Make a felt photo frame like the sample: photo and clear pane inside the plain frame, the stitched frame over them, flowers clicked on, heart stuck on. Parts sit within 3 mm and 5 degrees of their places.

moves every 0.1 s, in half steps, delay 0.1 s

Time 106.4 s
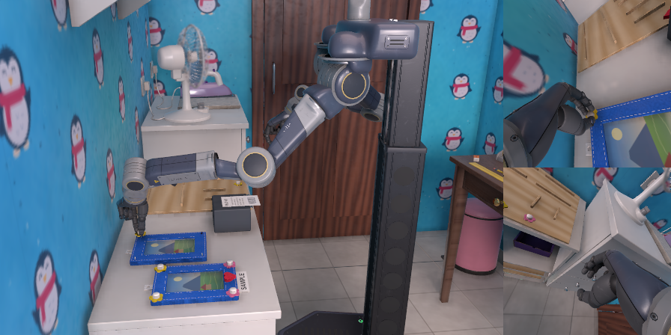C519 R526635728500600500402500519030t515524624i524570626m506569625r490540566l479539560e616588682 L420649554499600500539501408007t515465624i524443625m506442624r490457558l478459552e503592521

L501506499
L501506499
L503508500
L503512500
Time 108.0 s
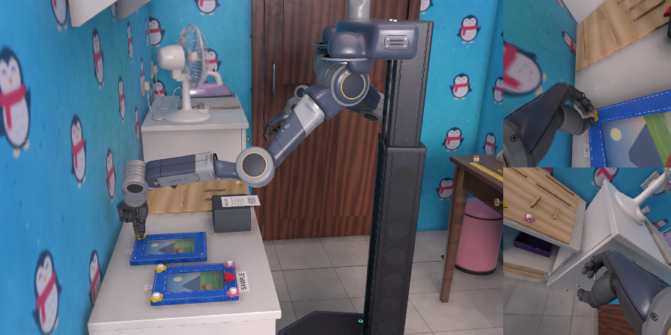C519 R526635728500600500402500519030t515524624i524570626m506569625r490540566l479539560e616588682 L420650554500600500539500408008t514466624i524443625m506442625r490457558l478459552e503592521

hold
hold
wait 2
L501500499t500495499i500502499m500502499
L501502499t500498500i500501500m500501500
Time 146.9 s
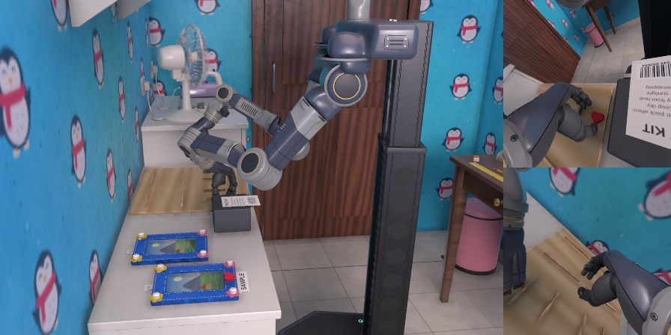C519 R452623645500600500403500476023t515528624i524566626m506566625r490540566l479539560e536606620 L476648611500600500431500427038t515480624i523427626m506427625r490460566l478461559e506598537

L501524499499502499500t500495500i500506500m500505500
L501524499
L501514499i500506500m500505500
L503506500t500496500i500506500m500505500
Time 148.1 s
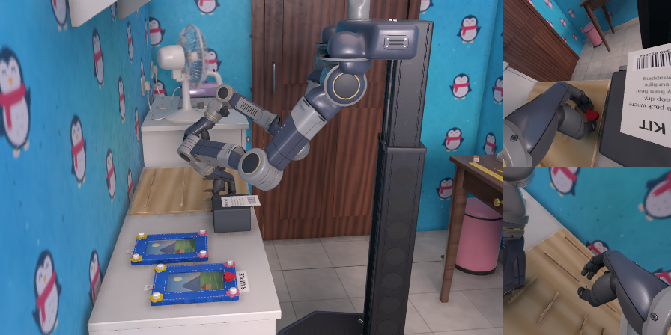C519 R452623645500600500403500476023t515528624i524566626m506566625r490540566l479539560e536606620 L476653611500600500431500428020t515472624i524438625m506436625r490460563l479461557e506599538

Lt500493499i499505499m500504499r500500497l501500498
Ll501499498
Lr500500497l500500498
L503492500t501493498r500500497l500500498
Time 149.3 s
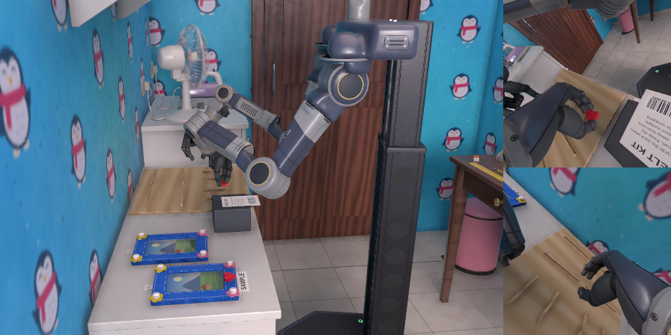C519 R452623645500600500403500476023t515528624i524566626m506566625r490540566l479539560e536606620 L475630605500600500471500404019t515472624i524439625m506437625r490459557l478459552e513603527

L493474455500446500500
L493482452500446500500
L493488452499446499500
L493494452499444499500
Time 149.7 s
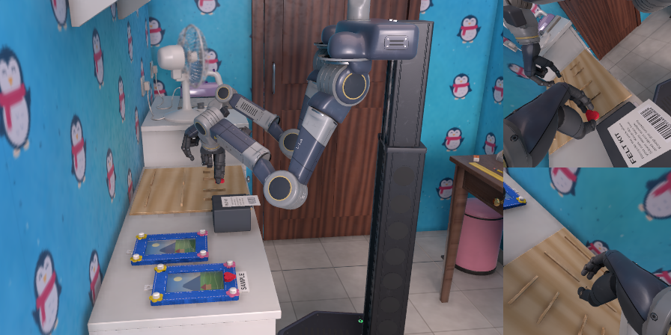C519 R452623645500600500403500476023t515528624i524566626m506566625r490540566l479539560e536606620 L473625593500600500517500401019t515472624i524439625m506437625r490457556l478458551e524609523

L493498452500444500500
L493498455500446500500e555520503
L494498456499446501500e548516507
L494500456497446500500
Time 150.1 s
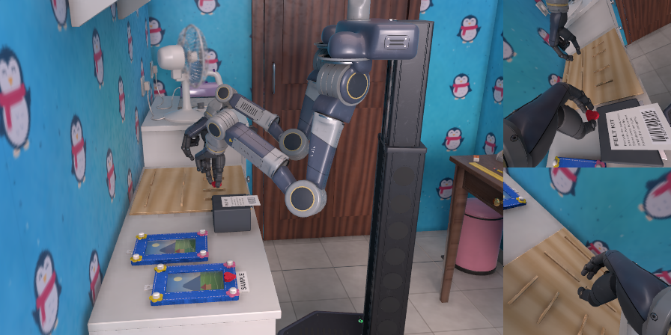C519 R452623645500600500403500476023t515528624i524566626m506566625r490540566l479539560e536606620 L471625584500600500552500414019t515472624i524439625m506437625r490457556l478458551e537614524

L494500456499446499500
L493500455500446500500
L493500455499446501500
L494498456499446501500
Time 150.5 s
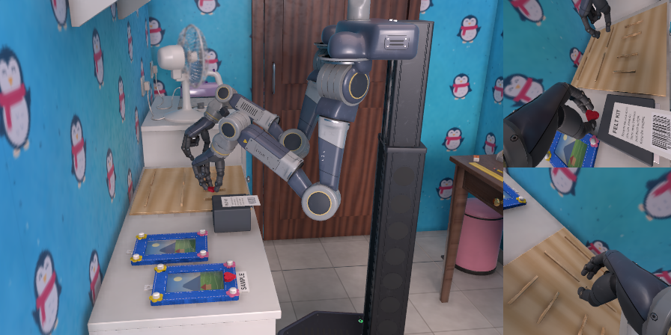C519 R452623645500600500403500476023t515528624i524566626m506566625r490540566l479539560e536606620 L469625573500600500585500447019t515472624i524439625m506437625r490457556l478458551e547617529

L494498456500444500500
L493500455500444500500
L493500455497446500500
L494500453497446500500
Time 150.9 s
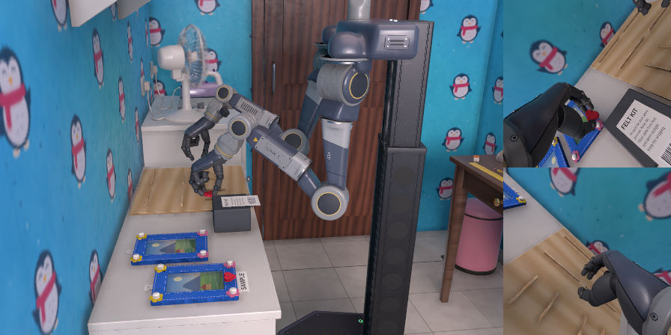C519 R452623645500600500403500476023t515528624i524566626m506566625r490540566l479539560e536606620 L467625563500600500599500486019t515472624i524439625m506437625r490457556l478458551e552618533

L493502452500446500500
L493504452500446500500
L491510450500444500500
L491518450499444501500
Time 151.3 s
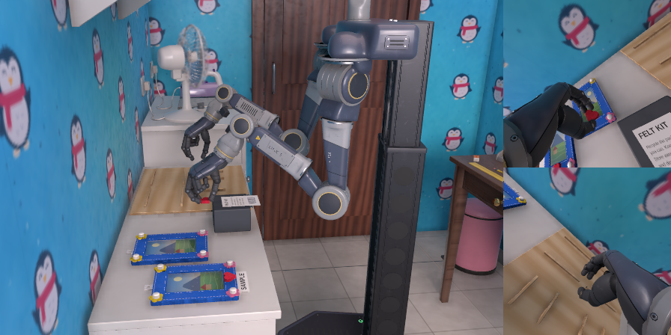C519 R452623645500600500403500476023t515528624i524566626m506566625r490540566l479539560e536606620 L465627553500600501597500523019t515472624i524439625m506437625r490457556l478458551e552618533

L494528453497446500500
L494542459499446499500
L495554466500444500500
L498562477500448500500
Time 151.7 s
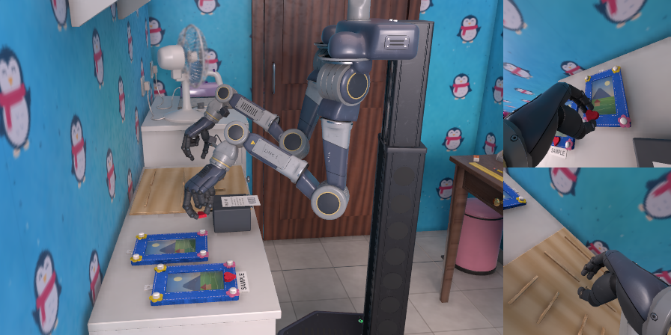C519 R452623645500600500403500476023t515528624i524566626m506566625r490540566l479539560e536606620 L464636544500600500580500560019t515472624i524439625m506437625r490457556l478458551e551618534

L500566489500458500500
L500556494499472501500
L501542499
L503524500500496500500
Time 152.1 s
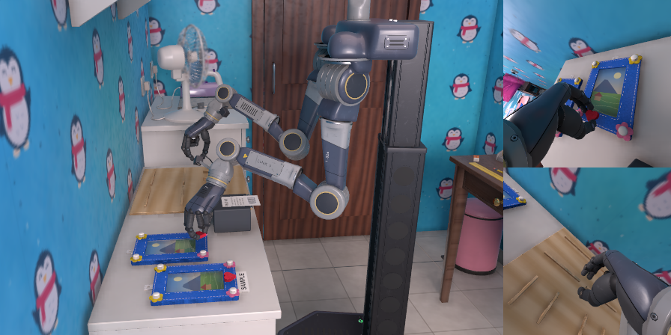C519 R452623645500600500403500476023t515528624i524566626m506566625r490540566l479539560e536606620 L463649542500600500565500576019t515472624i524439625m506437625r490457556l478458551e552618535

L503510500
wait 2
L501498501
L501500501
L504504502501500501500
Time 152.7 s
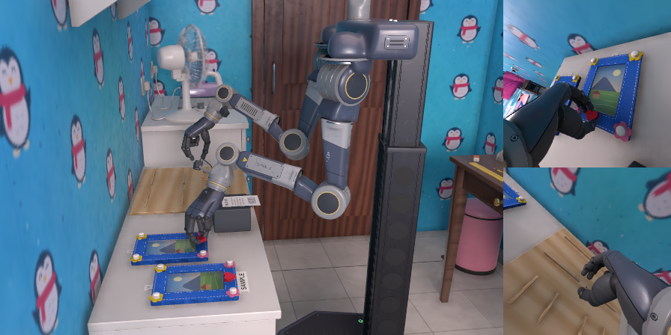C519 R452623645500600500403500476023t515528624i524566626m506566625r490540566l479539560e536606620 L463649542500600500564500577019t515472624i524439625m506437625r490457556l478458551e552618535

L506508503
L504508502
L503508500t501496499i500502499m500501500
L501504499t499500500i500501500m500501500
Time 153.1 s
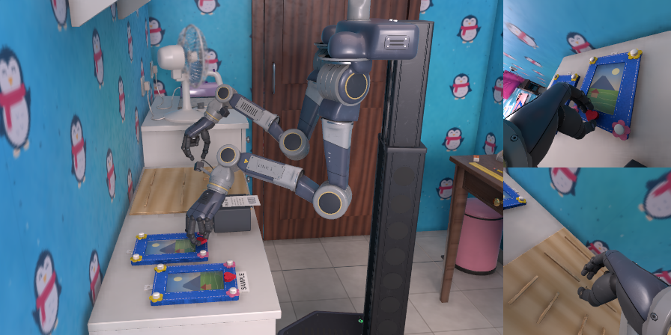C519 R452623645500600500403500476023t515528624i524566626m506566625r490540566l479539560e536606620 L464651543500600500564500577019t515472624i524439625m506437625r490457556l478458551e553618535

Lt500502500i500498500m500498500
Lt500503500i500497500m500497500
L501496501t500503500i500496500m500496500
L501490501i500496500m500497500
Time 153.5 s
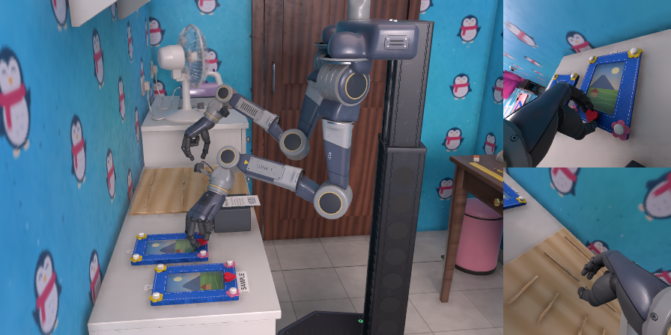C519 R452623645500600500403500476023t515528624i524566626m506566625r490540566l479539560e536606620 L464652542500600500564500577024t515475624i524436625m506434625r490457556l478458551e553618535

L500482500497500503500t500501500i500495500m500497500r500502503l500501501
L501478499493500507500r500502506l500502503
L499480496486500511500t500499500r500501504l501502506
L496486493480500516500r500500503l501501504
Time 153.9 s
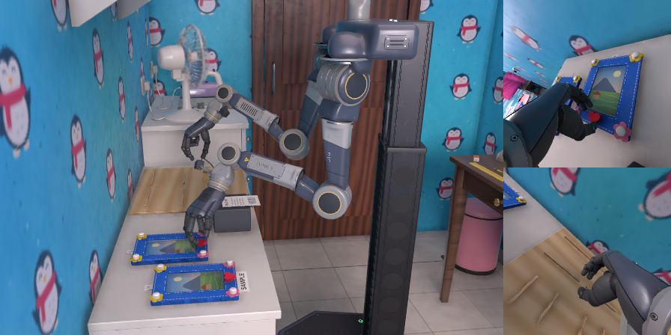C519 R452623645500600500403500476023t515528624i524566626m506566625r490540566l479539560e536606620 L463648542497600496564505577030t515476624i524431625m506431625r490459560l478459553e554618536

L493490493478500518500r500500502l501502503
L492494491480500516500l501501503
L493496490487500512500r500500502
Lr500500502l500500502
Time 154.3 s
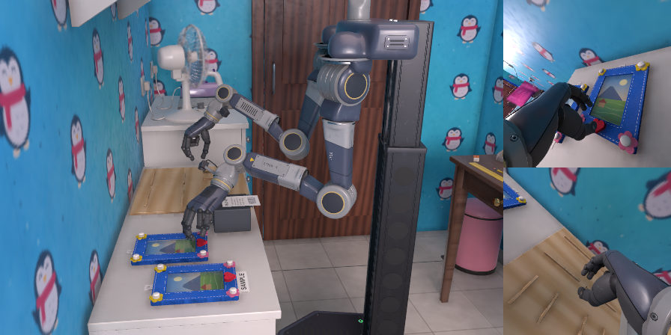C519 R452623645500600500403500476023t515528624i524566626m506566625r490540566l479539560e536606620 L461646539485597482562524574030t515475624i524431625m506431625r490459563l479461558e557618537

L501500499499500501500r500500502
Lr500500502l500500501
hold
L501500501r500501501
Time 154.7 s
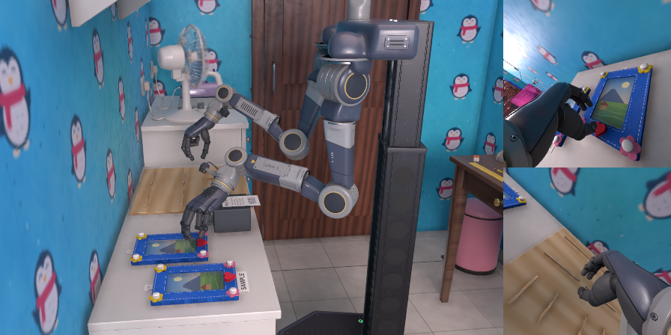C519 R452623645500600500403500476023t515528624i524566626m506566625r490540566l479539560e536606620 L461646539483597480562526574030t515475624i524431625m506431625r490459565l479461559e557618537

L503504500
L503508500
L503508500
L503506500
